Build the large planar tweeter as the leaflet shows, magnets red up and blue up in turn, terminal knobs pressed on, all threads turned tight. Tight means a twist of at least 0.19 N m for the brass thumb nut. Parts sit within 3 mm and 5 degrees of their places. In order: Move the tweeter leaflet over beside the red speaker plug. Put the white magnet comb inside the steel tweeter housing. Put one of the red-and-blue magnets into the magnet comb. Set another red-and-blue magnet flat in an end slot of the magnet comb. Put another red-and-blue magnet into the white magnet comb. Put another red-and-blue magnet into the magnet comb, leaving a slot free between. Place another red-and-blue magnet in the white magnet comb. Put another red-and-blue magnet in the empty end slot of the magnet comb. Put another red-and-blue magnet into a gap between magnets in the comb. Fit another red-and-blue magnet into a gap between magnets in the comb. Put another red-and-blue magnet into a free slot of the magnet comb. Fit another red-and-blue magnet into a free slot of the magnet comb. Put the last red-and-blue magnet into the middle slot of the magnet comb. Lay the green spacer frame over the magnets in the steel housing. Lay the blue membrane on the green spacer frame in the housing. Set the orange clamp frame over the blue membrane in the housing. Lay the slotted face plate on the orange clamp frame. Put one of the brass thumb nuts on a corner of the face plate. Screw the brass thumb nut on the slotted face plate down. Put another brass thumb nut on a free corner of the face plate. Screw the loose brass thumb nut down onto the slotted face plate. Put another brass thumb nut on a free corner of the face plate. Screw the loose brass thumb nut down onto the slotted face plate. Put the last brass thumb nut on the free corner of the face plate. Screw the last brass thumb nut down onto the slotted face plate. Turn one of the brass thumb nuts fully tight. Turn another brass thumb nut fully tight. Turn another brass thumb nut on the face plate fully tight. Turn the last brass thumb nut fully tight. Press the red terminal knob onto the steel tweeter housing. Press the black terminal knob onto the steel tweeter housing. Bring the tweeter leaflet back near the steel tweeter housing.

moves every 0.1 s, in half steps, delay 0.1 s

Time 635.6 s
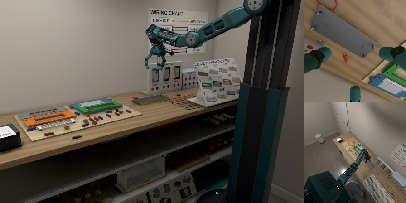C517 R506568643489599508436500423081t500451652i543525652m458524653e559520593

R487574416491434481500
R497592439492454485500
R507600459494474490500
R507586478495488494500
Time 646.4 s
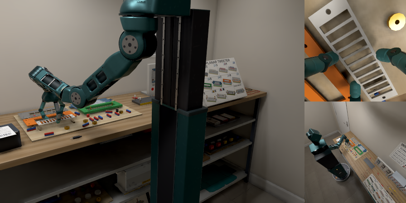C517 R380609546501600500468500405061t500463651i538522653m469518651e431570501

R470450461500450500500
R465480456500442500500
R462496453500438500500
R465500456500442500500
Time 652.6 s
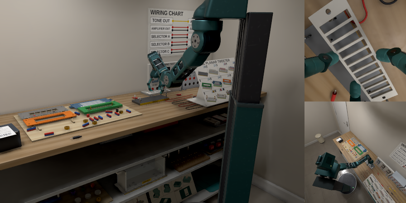C517 R509608666501600498459499409061t500463651i538522653m469518651e529569595

R452532508
R470528505
R484526503
R494514500500500500500
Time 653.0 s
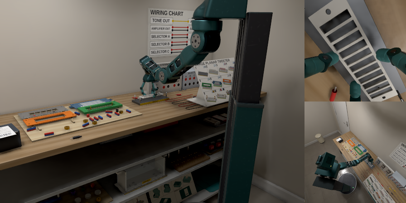C517 R500615667502600498460499408061t500464651i538522653m469518651e525566596

R498504500
R500500500
hold
hold
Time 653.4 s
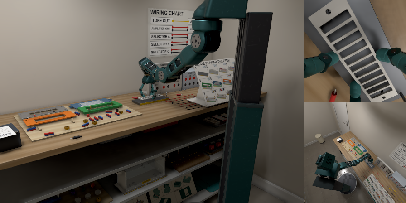C517 R499616667502600498460499408061t500464651i538522653m469518651e525565596

R502504500
R502510500502500500500
R500510498
R500500500
R500500500
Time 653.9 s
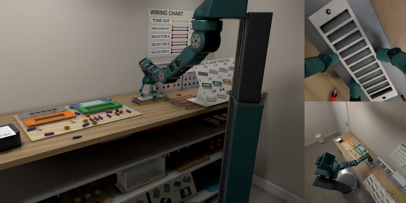C517 R500617667502600499460500408060t500464651i538522652m470518651e525566595

hold
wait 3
Rt500505499
Rt500503499i489494497m504498499
Rt500496501i496497499m497502501
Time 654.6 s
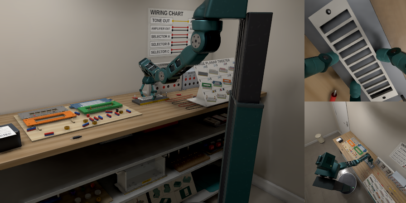C517 R500617667502600499460500408060t500464651i538522653m470518651e525566595

Rt500490501i502501500m490506501
Rt500489501i503502500m489506501
Rt500491500i504502500m489506501
Rt500496500m491505501
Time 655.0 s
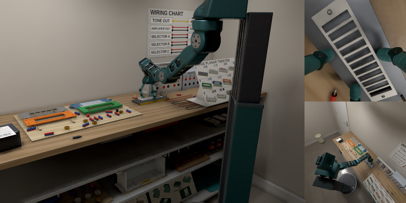C517 R500617667502600499460500408077t500452652i541524652m461523652e525566595

Rt500499500i501501500m493504501
Rm494503501
hold
hold
R498478498
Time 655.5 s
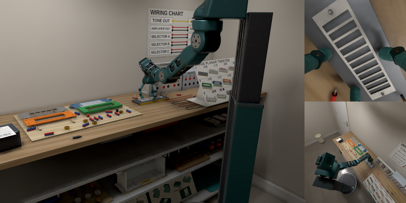C517 R500617667502600499460500408082t500451652i542524652m456525652e525566595

R498456498m498501500
R498446500m502499500
R500454500m504498500
R500472500
